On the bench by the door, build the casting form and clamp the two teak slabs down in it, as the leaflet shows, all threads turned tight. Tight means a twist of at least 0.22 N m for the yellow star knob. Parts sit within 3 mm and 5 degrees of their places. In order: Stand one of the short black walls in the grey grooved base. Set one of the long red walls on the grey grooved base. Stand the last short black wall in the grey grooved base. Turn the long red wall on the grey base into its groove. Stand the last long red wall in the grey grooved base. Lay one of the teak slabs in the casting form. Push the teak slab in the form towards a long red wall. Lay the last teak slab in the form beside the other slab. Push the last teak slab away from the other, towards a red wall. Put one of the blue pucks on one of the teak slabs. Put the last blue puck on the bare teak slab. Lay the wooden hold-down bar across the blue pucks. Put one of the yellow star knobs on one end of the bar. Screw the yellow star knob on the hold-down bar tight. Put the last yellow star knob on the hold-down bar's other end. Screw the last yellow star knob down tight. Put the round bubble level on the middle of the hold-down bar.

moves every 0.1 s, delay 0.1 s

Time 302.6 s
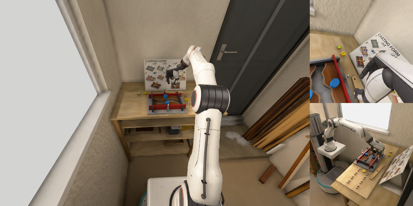C541 R533611439500600499445501584020t521537676i521596678m509562605r486557594l470555585e542554313

R511500512501518499500
R512500513501518499500
R512500513501518499500
R512500512501518499500
R511500512501518499500
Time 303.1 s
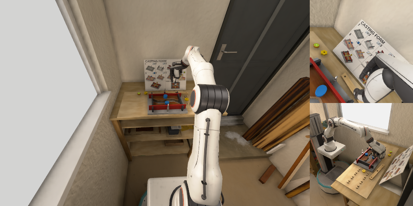C541 R539611446500600499474501596020t521537676i521596678m509562605r486557594l470555585e541554313

R511502513501518499500
R510513512500518499500
R510527511500516499500
R507539508501512499500
R504545504501506499500
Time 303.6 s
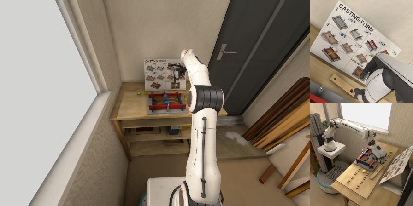C541 R544621452500600499504501600020t521537676i521596678m509562605r486557594l470555585e539556316

R501539500501502499500
R500528499
R500513499
R500505499500500500500
hold
